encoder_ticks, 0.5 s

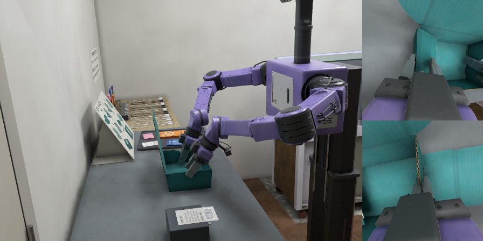R joints 81 42 77 109 -106 -79 103, 526 -127 22, 42 0 -91, -4 -100 -2, 7. L joints 86 47 76 117 -113 -65 95, 524 94 75, 52 -23 -82, -16 -97 17, 39. Torso joints 785. Base. Camera 703 1281 624, -13 -95 -28, -99 15 -6
2973,2522,2919,3285,845,1147,3225,7,3031,2586,2913,3380,768,1309,3133,39,785,0,0,2048

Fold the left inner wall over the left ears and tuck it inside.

2966,2514,2914,3273,838,1150,3225,0,3024,2467,2865,3298,768,1159,3269,32,784,0,0,2048
